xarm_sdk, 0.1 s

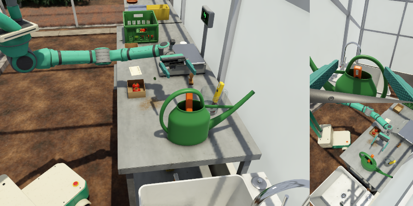R 499 -690 1193, -60 -80 -1, -80 60 3, 128. Camera -404 -1224 1826, 62 48 -62, 61 -79 0
arm.set_servo_cartesian([498.8, -689.8, 1193.4, 107.1, -88.2, -54.0])
arm.set_gripper_position(850)

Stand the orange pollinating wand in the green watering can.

arm.set_servo_cartesian([505.7, -679.8, 1202.8, 106.2, -88.2, -53.3])
